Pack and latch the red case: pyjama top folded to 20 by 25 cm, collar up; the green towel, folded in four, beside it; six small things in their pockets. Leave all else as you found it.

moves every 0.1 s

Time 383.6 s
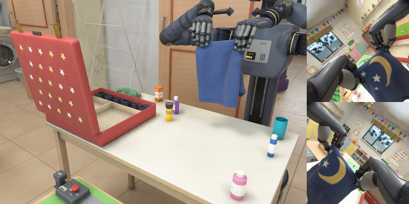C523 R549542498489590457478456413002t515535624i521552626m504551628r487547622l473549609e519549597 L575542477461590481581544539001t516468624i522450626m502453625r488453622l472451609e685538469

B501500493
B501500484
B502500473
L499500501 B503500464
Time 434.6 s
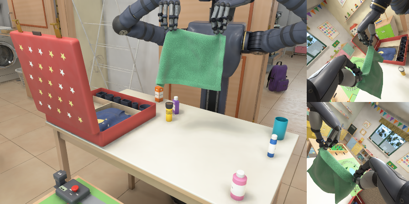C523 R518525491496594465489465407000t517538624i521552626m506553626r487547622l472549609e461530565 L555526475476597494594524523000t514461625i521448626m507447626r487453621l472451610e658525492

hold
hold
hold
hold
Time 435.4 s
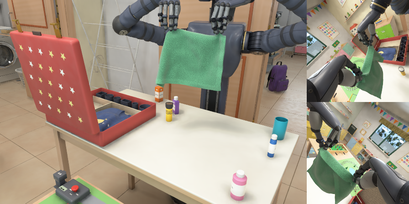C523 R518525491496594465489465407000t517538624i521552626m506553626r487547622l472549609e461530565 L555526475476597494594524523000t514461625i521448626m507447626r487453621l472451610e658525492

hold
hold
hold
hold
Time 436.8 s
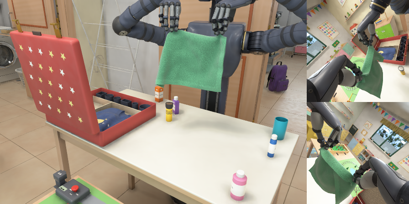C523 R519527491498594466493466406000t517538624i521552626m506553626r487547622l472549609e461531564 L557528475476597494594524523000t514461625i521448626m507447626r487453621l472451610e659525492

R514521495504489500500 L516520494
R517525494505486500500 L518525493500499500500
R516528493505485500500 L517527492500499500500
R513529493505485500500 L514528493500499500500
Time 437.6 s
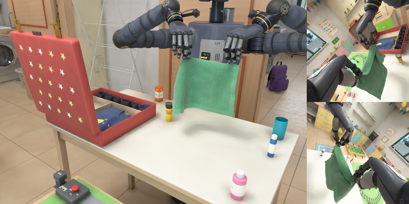C523 R530552486506597478525477406000t518539624i521552626m506553626r487547622l472549609e461546560 L568552469478597494594523525000t514461625i521448626m507447626r487453621l472451610e673538496

R505532495501495500500e498517501 L506533496
R504531496501495500500e498515502 L505531496500499499500
R503524498501496500500 L503524498
R501516500 L501516499500500499500
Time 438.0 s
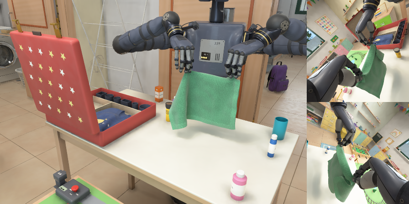C523 R532564484507598480531479407000t518539624i521552626m506553626r487547622l472549609e460553561 L570564468479598494594521525000t514461625i521448626m507447626r487453621l472451610e676543497

R500507500 L500507500
hold
hold
hold
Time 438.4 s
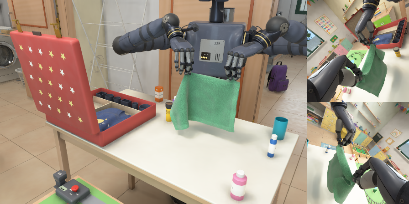C523 R532565484507598480531479407000t518539624i521552626m506553626r487547622l472549609e460554561 L570565468480598494595521525000t514461625i521448626m507447626r487453621l472451610e676544497

hold
hold
hold
hold
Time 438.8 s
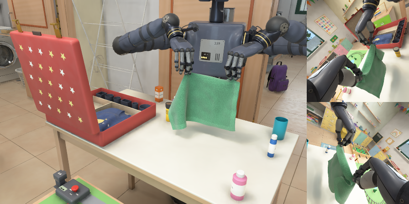C523 R532565484507598480531479407000t518539624i521552626m506553626r487547622l472549609e460554561 L570565468480598494595521525000t514461625i521448626m507447626r487453621l472451610e676544497

hold
hold
hold
hold
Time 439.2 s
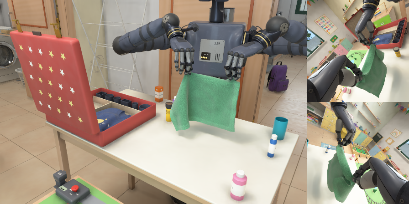C523 R532565484507598480531479407000t518539624i521552626m506553626r487547622l472549609e460554561 L570565468480598494595521525000t514461625i521448626m507447626r487453621l472451610e676544497

hold
hold
hold
hold
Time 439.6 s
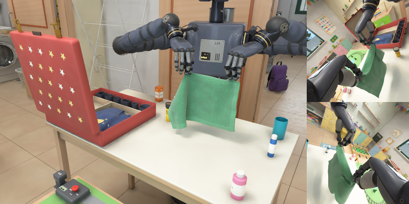C523 R532565484507598480531479407000t518539624i521552626m506553626r487547622l472549609e460554561 L570565468480598494595521525000t514461625i521448626m507447626r487453621l472451610e676544497

hold
hold
hold
hold
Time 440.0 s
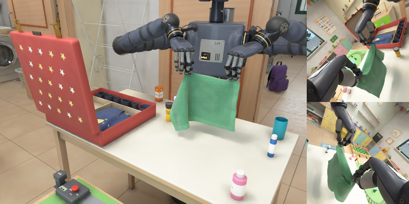C523 R532565484507598480531479407000t518539624i521552626m506553626r487547622l472549609e460554561 L570565468480598494595521525000t514461625i521448626m507447626r487453621l472451610e676544497

hold
hold
hold
hold
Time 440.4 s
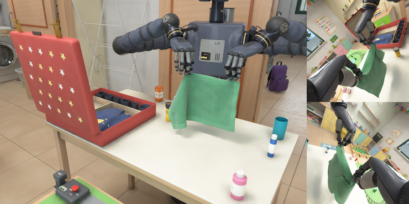C523 R532565484507598480531479407000t518539624i521552626m506553626r487547622l472549609e460554561 L570565468480598494595521525000t514461625i521448626m507447626r487453621l472451610e676544497

hold
hold
hold
hold
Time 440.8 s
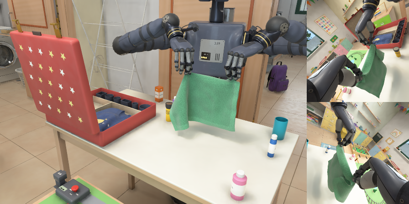C523 R532565484507598480531479407000t518539624i521552626m506553626r487547622l472549609e460554561 L570565468480598494595521525000t514461625i521448626m507447626r487453621l472451610e676544497

hold
hold
hold
hold
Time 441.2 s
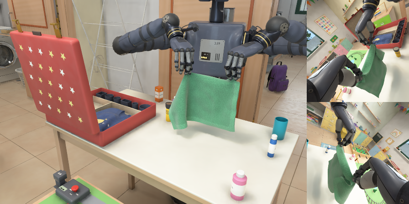C523 R532565484507598480531479407000t518539624i521552626m506553626r487547622l472549609e460554561 L570565468480598494595521525000t514461625i521448626m507447626r487453621l472451610e676544497

hold
hold
hold
hold
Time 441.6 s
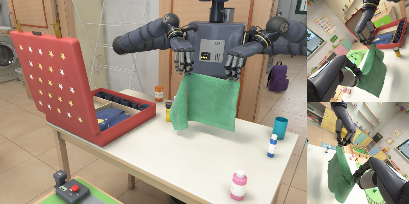C523 R532565484507598480531479407000t518539624i521552626m506553626r487547622l472549609e460554561 L570565468480598494595521525000t514461625i521448626m507447626r487453621l472451610e676544497

hold
hold
hold
hold
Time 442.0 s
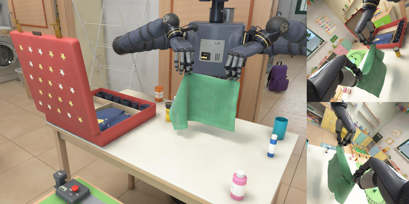C523 R532565484507598480531479407000t518539624i521552626m506553626r487547622l472549609e460554561 L570565468480598494595521525000t514461625i521448626m507447626r487453621l472451610e676544497

hold
hold
hold
hold
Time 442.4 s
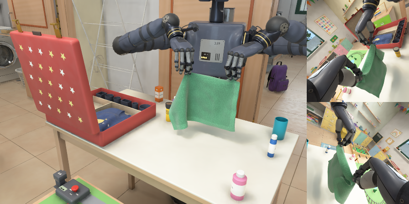C523 R532565484507598480531479407000t518539624i521552626m506553626r487547622l472549609e460554561 L570565468480598494595521525000t514461625i521448626m507447626r487453621l472451610e676544497

hold
hold
hold
R500500500501503500500
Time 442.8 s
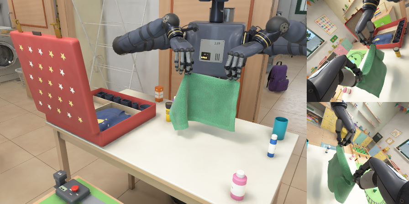C523 R531565484507598480531479407000t518539624i521552626m506553626r487547622l472549609e460554561 L570565468480598494595521525000t514461625i521448626m507447626r487453621l472451610e676544497

R500499500501508500500 L500500500501500499500
R500499500501512500500 L500499500501500498500
R500499500502515500500
R500499500502516500500 L501499500500500498500
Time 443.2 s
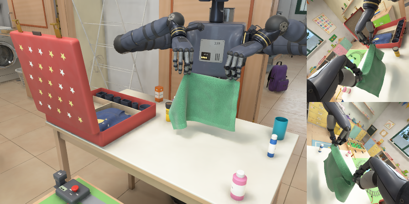C523 R531565484504598481515481403000t518539624i521552626m506553626r487547622l472549609e462552558 L570565468481598495595519525000t514461625i521448626m507447626r487453621l472451610e676544496

R501499500502516500500 L501499499
R501499500502516500500 L500499499501499498500
R500499500502516500500 L500499500
R500499500502516500500 L500499500500500498500
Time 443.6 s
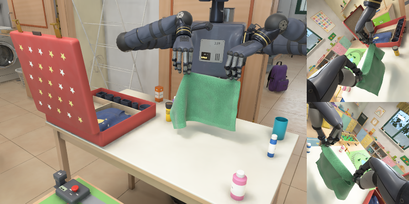C523 R531565484500599484488484402000t518539624i521552626m506553626r487547622l472549609e466549553 L570565468484599496595516526000t514461625i521448626m507447626r487453621l472451610e675543496

R500498500502516500500 L500498500500500498500
R500499500502516500500e512489489 L500498500501500498500
R500499500502516500500
R500499500502516500500e512485491 L500500500500500498500
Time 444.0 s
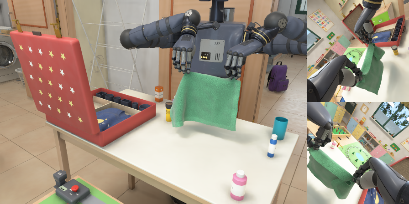C523 R531564484497599487465487407000t518539624i521552626m506553626r487547622l472549609e471545549 L570564468487599497596514526000t514461625i521448626m507447626r487453621l472451610e673542495

R501500500502516500500e512479493 L500499500500500498500
R500498500502516500500e513476494
R500498500502515500500e512478495 L501499500501500498500
R500499500501512500500e510481497 L501499500
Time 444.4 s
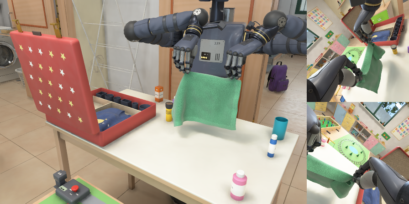C523 R531564484494599491445489417000t518539624i521552626m506553626r487547622l472549609e477535546 L570564468490599498596511526000t514461625i521448626m507447626r487453621l472451610e672541495

R500500500501508500500
R499500501501504500500
hold
hold
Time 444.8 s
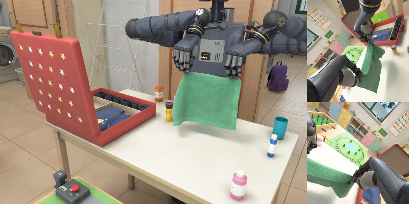C523 R531564484494600492440490420000t518539624i521552626m506553626r487547622l472549609e478533545 L570564468490599498596511526000t514461625i521448626m507447626r487453621l472451610e672541495

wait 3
R500500500
R501500500e500496501
R507500503e504488501 L505500501
R513499507500501500500e508483500 L510500502500501500500
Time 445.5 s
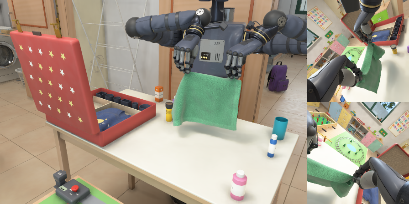C523 R532564485494600492440490420000t518539624i521552626m506552626r487547622l472549609e479531546 L571564468490599498596510526000t514461625i521448626m507447626r487453621l472451610e673541495

R519499510e512482498 L516500503500503500500
R523500511e515481497 L519500503500503500500
R525501511500501500500e518481496 L520500502500503500500
R525501511500502500500e520485494 L519501502500504499500
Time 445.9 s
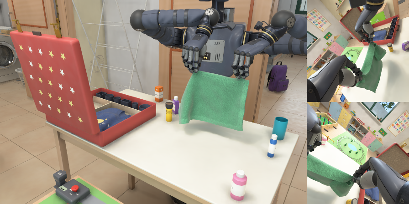C523 R542564489494599492439490421000t518539624i521552626m506552626r487547622l472549609e485523544 L578564469489599498597511522000t514461625i521448626m507447626r487453621l472451610e678543498

R525501511 L519502501500505499500
R525502510500502500500 L519503500500505500500
R523505508499503500500 L517506499500507500500
R520509506 L514509498500508500500
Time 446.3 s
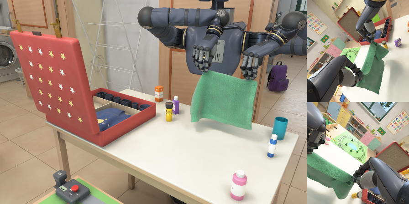C523 R552566493493599492437489423000t518539624i521552626m506552626r487547622l472549609e494520540 L586566469490599498599511513000t514461625i521448626m507447626r487453621l472451610e684545502

R509517501500501500500 L506516496500505500500
R499523496 L498523494
R493525492 L493526492
R492525491 L492525491e495503496
